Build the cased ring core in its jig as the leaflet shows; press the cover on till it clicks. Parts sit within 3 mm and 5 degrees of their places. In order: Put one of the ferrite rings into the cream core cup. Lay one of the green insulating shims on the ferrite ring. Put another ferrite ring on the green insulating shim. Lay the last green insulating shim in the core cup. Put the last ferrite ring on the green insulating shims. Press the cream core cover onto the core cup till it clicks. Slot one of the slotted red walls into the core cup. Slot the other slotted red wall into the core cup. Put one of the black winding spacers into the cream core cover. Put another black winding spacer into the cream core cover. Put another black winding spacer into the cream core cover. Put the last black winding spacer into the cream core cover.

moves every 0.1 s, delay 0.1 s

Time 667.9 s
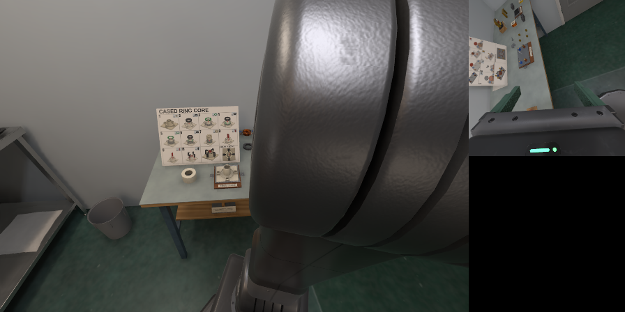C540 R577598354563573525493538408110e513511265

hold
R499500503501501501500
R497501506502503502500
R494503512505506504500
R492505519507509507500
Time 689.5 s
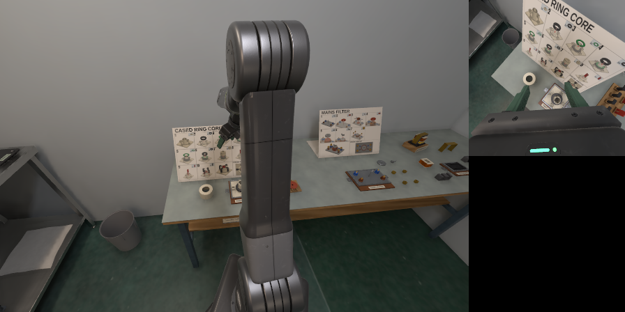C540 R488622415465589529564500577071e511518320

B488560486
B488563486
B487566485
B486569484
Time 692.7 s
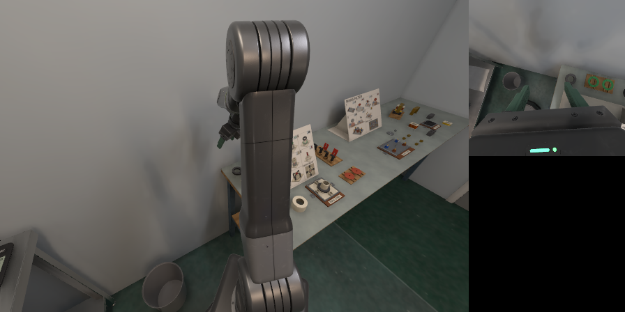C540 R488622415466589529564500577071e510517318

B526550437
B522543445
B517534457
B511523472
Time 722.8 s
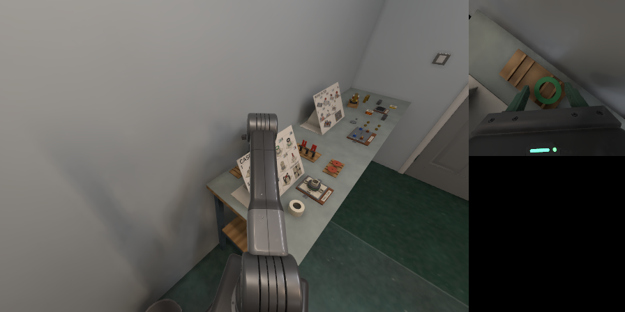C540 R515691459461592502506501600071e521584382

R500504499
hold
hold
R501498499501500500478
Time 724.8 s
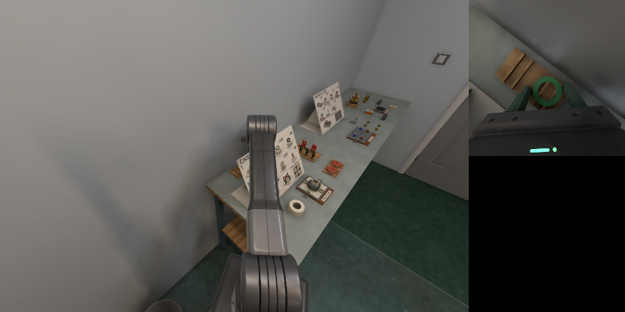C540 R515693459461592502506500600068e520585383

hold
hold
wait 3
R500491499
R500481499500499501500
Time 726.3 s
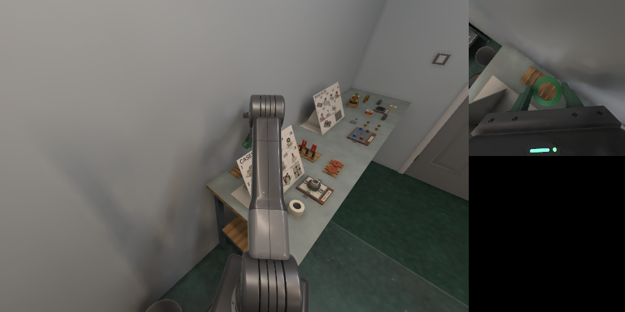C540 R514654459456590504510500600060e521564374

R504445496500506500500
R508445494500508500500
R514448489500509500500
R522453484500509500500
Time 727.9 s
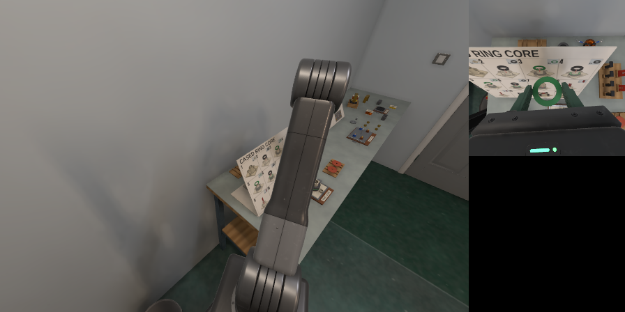C540 R567636430468590528566501575060e541535345

R538536483500512499500
R537536483499512499500
R537536483499512499500
R536537483499512499500
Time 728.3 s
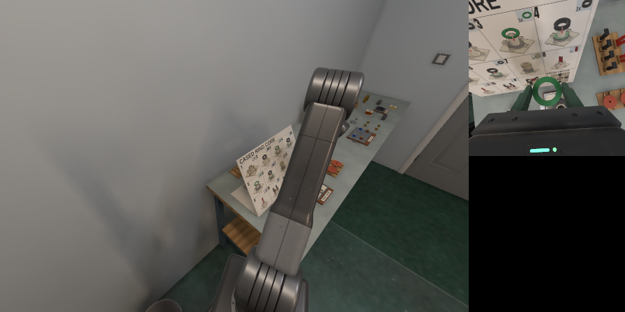C540 R583652423474591532578500562060e550540346

R535539483499512499500
R533539485500511499500
R528538487500509499500
R521535490499508499500
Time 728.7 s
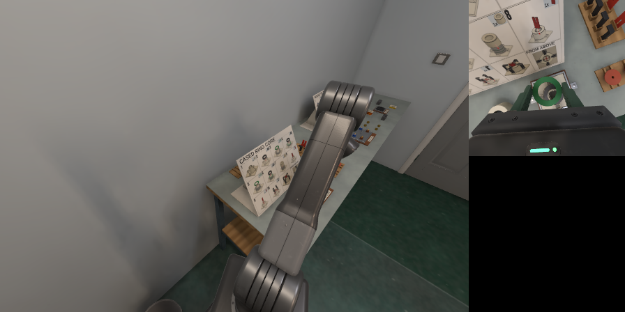C540 R598669416480591535588500548060e561548349

R512527494499506499500
R504518497
R500509499500501499500
hold
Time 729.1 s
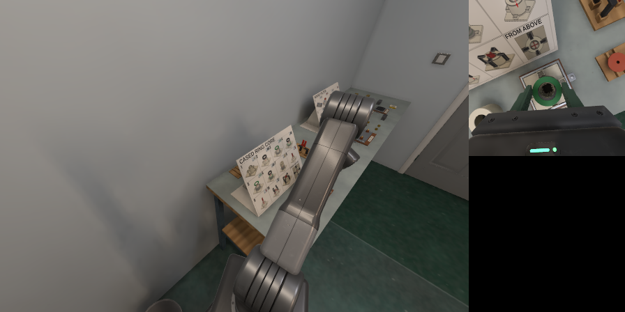C540 R603680414483592536591500542060e566555352

hold
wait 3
R498499500
hold
hold
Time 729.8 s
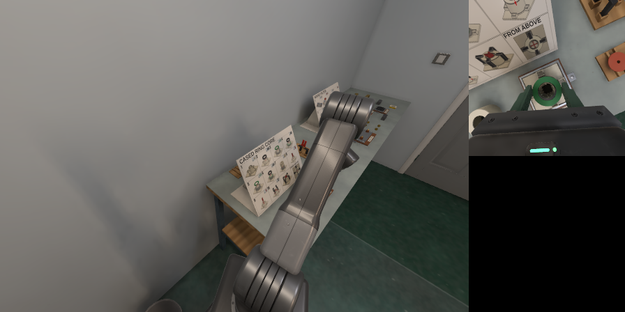C540 R603680415484592536591500542060e566555352

hold
R499501499
R499504499
R499506499
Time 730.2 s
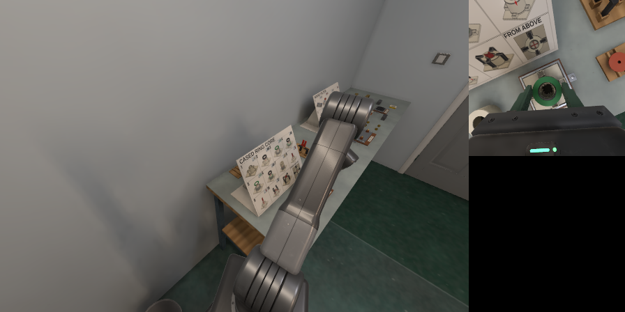C540 R603680415484592536591500542060e566555352

R499507500
R499508499
R499509499
R499507499
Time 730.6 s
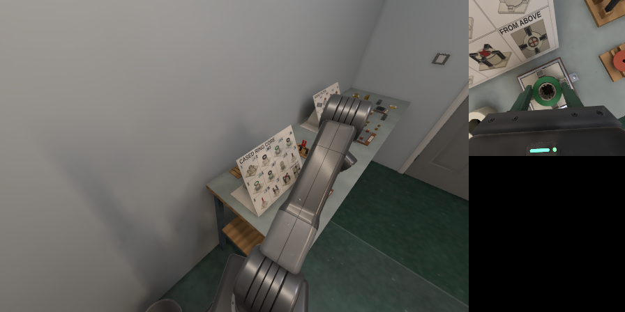C540 R603684414484592536591500542060e567557353

R499504500500500500511
hold
R499500499
hold
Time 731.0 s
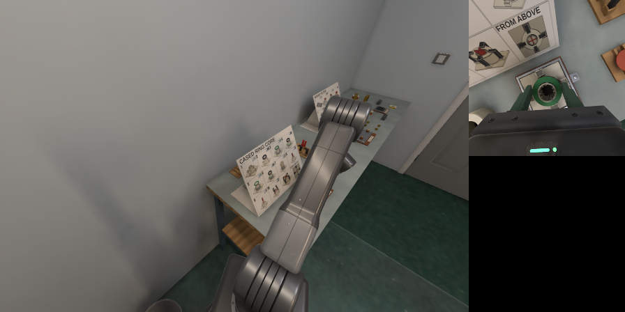C540 R603686415484592536591500542060e568559354

hold
hold
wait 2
R499492499
R499484499502500501509
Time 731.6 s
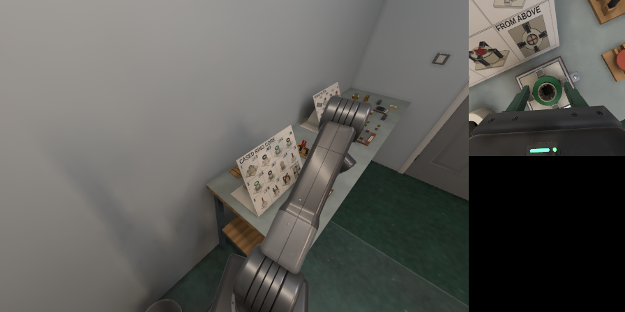C540 R603686414483592536591500542071e568559354

R499477499508500503500
R500473500513500506500
R500470500516500507500
R499469499517500508500
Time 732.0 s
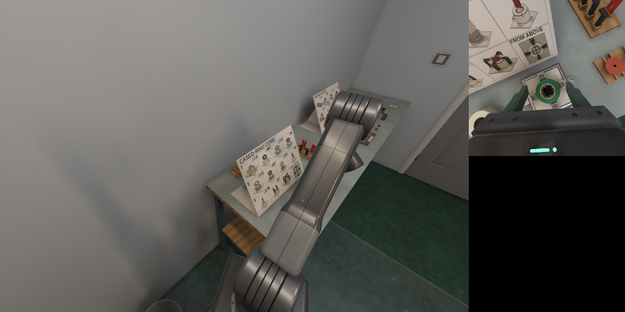C540 R603676415478585547591500542080e569554349

R499471499516500508500
R500474500514500507500
R499480500510500505500
R499487499507500503500
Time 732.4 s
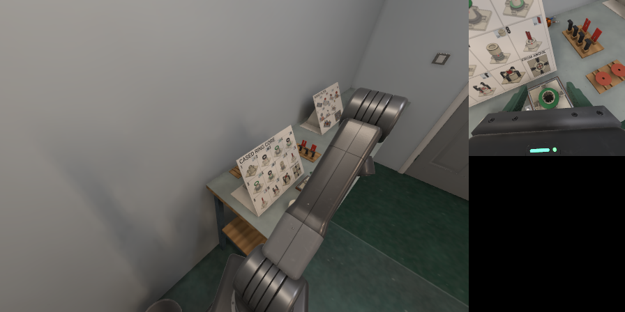C540 R603664415471570565591500541080e573549341

R499494499
hold
R499499500
hold
B500499501
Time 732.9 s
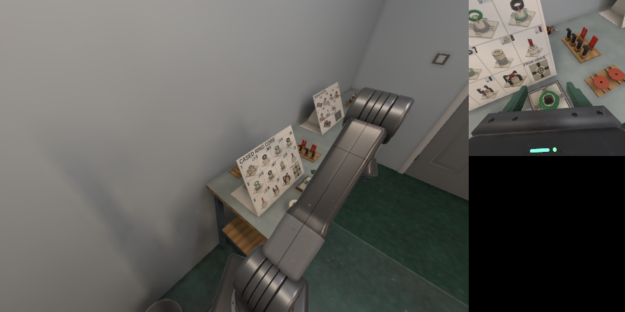C540 R603662415469567568591500541080e574548339

B498492506
B495480515
R500499498 B491466526
B489454535
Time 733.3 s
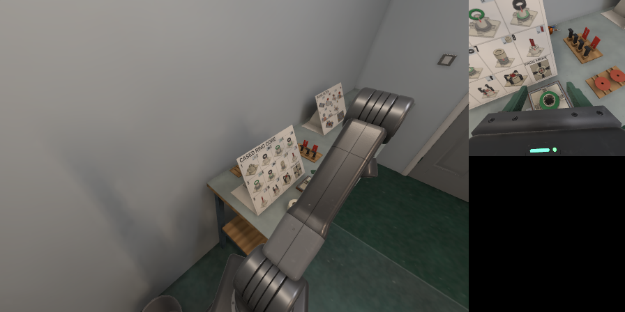C540 R603662414470567567591500541080e574548339

B488445541
B487441544
B487442544
B488447541
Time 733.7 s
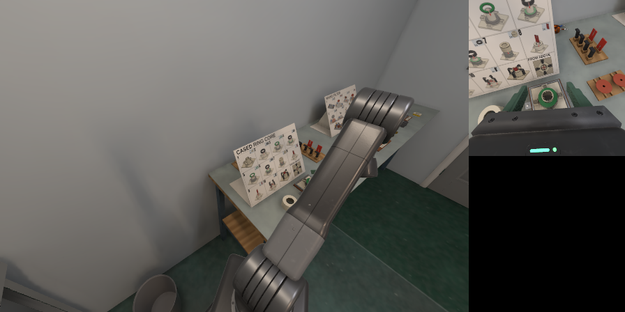C540 R603662415469567567591500541080e572548340

B490455535
B492466527
B495480516
B498492506
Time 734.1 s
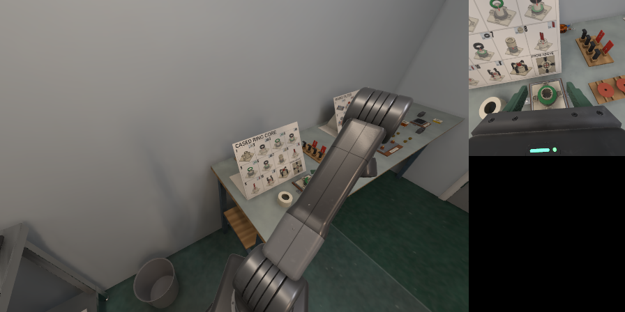C540 R602662415469567567591500541080e572548340

B501496502
B502493505
B503486509
B504480513
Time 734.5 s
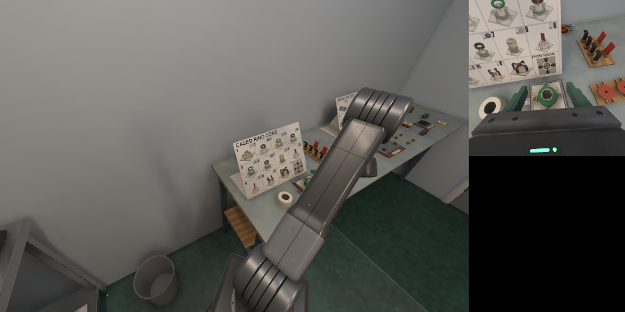C540 R603662415469567567591500541080e574548339

B506475516
B507471520
B508466523
B509461526
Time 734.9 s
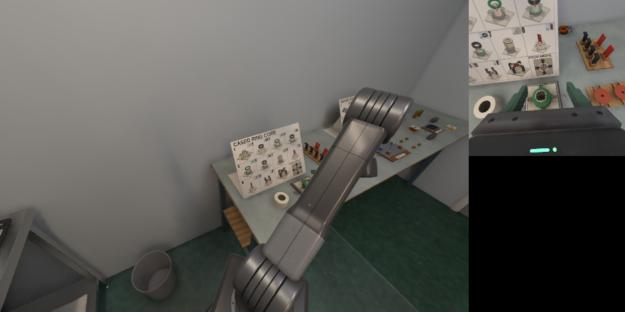C540 R603662415469567567591500541080e574548339

B510457528
B511453531
B513449534
B514445537
